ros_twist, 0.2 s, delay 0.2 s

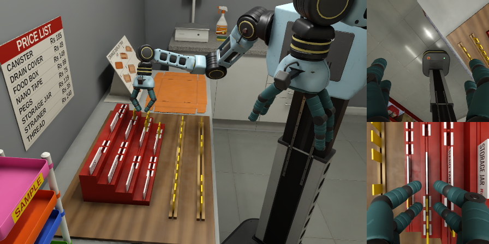R 343 -534 191, 29 24 -92, 64 -77 0, 16, tips 19 -16 131, 19 16 131, -19 16 131, -19 -16 131. L 539 133 492, 0 0 -100, 0 -100 0, 112, tips 19 66 131, 19 -66 131, -19 -66 131, -19 66 131. Base. Camera 1027 304 774, -64 -57 -51, -68 73 4

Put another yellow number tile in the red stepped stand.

right_twist: {linear: {x: 0.027, y: 0.221, z: -0.058}, angular: {x: 0.00, y: 0.00, z: 0.00}}
right_gripper: {position: 0.016}
right_thumb: {thumb_x: 0.000, thumb_y: 0.000, thumb_z: 0.000}
right_index: {index_x: 0.000, index_y: 0.000, index_z: 0.000}
right_middle: {middle_x: 0.000, middle_y: 0.000, middle_z: 0.000}
right_ring: {ring_x: 0.000, ring_y: 0.000, ring_z: 0.000}
left_twist: {linear: {x: 0.000, y: 0.000, z: 0.000}, angular: {x: 0.00, y: 0.00, z: 0.00}}
left_gripper: {position: 0.112}
left_thumb: {thumb_x: 0.000, thumb_y: 0.000, thumb_z: 0.000}
left_index: {index_x: 0.000, index_y: 0.000, index_z: 0.000}
left_middle: {middle_x: 0.000, middle_y: 0.000, middle_z: 0.000}
left_ring: {ring_x: 0.000, ring_y: 0.000, ring_z: 0.000}
cmd_vel: {linear: {x: 0.000, y: 0.000}, angular: {z: 0.00}}
